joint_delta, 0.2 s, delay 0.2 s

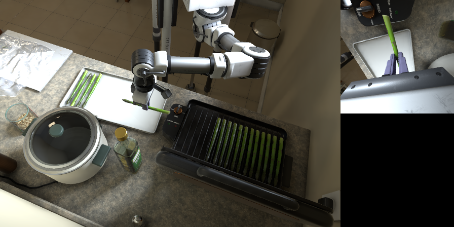R joints -10 111 77 105 68 95 21, 557 -337 1022, 2 -2 -100, 86 -50 3, 9. Torso joints 577. Base. Camera 1008 -377 1756, -47 14 -87, 24 97 3

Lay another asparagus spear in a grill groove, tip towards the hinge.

R370499495501502503196498 B500500500
